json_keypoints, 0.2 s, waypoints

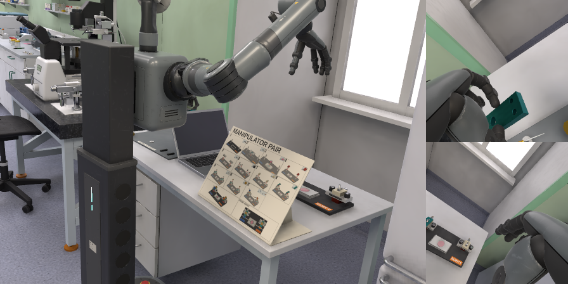R 338 -447 531, 0 0 -100, 98 -19 0, 96, tips 17 -13 122, 29 106 123, 6 107 125, -18 107 121. L 701 512 138, -1 -1 -100, -100 2 1, 14, tips 16 -26 108, 26 -67 109, 6 -45 63, -14 -43 56. Base. Camera -827 -1215 715, 67 67 -31, 72 -69 7
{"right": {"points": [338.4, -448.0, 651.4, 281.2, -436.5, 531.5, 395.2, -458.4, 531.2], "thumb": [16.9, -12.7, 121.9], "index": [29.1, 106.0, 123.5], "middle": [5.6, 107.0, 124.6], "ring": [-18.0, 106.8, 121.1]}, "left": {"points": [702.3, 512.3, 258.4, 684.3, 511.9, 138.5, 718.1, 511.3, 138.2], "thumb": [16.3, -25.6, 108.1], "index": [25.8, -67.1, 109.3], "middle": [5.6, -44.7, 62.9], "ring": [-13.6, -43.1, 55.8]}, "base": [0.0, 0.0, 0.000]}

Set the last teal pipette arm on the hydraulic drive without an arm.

{"right": {"points": [338.3, -448.4, 651.2, 281.2, -436.8, 531.4, 395.1, -458.8, 531.1], "thumb": [16.8, -12.7, 121.9], "index": [29.1, 105.9, 123.5]}, "left": {"points": [702.2, 512.3, 258.8, 691.1, 511.9, 138.9, 711.2, 511.5, 138.7], "thumb": [18.2, -32.7, 105.1], "index": [24.8, -60.1, 106.3], "middle": [5.6, -44.8, 63.0], "ring": [-13.4, -43.2, 55.8]}, "base": [0.0, 0.0, -0.002]}
